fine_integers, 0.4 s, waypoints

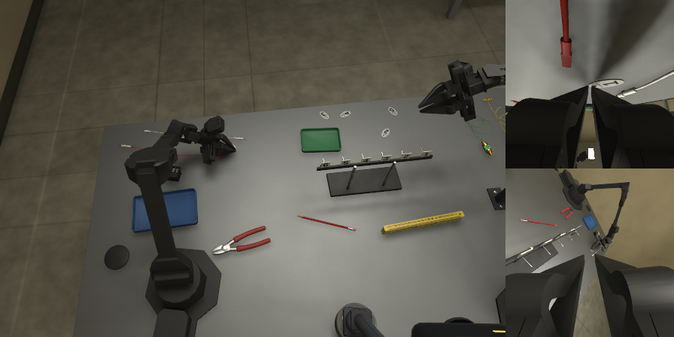R 483 -128 311, -23 89 -40, 36 46 81, 12. L 509 387 15, 12 -76 -64, 99 15 2, 3. Camera -143 178 1094, 47 11 -87, 11 -99 -7
48287,-12838,31135,-2646,-23255,-14257,1241,50891,38739,1503,15571,17930,-7116,339

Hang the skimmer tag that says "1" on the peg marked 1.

48289,-12841,31135,-2639,-23261,-14241,1253,51575,53642,1509,13198,19634,-5794,114
